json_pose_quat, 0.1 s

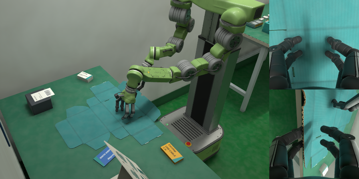R 544 -56 851, 70 9 -71, 70 9 70, 31, tips 18 -25 148, 18 22 147, -18 22 147, -18 -27 148. L 692 71 823, 31 -2 -95, -6 -100 0, 55, tips 18 35 147, 18 -35 147, -18 -36 145, -18 35 146. Base. Camera 1249 984 1830, -45 -65 -62, -83 56 1
{"right": {"position": [0.544, -0.056, 0.851], "rotation": [0.252, 0.609, 0.696, 0.285], "gripper": 0.031, "thumb": [0.018, -0.025, 0.148], "index": [0.018, 0.022, 0.147], "middle": [-0.018, 0.022, 0.147], "ring": [-0.018, -0.027, 0.148]}, "left": {"position": [0.692, 0.071, 0.823], "rotation": [0.007, 0.987, -0.030, 0.159], "gripper": 0.055, "thumb": [0.018, 0.035, 0.147], "index": [0.018, -0.035, 0.147], "middle": [-0.018, -0.036, 0.145], "ring": [-0.018, 0.035, 0.146]}, "base": [0.000, 0.000, 0.000]}

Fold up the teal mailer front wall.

{"right": {"position": [0.572, -0.055, 0.873], "rotation": [0.217, 0.622, 0.710, 0.248], "gripper": 0.027, "thumb": [0.018, -0.021, 0.146], "ring": [-0.018, -0.020, 0.146]}, "left": {"position": [0.691, 0.072, 0.809], "rotation": [0.007, 0.987, -0.031, 0.157], "index": [0.018, -0.036, 0.147], "middle": [-0.018, -0.036, 0.147], "ring": [-0.018, 0.036, 0.147]}}
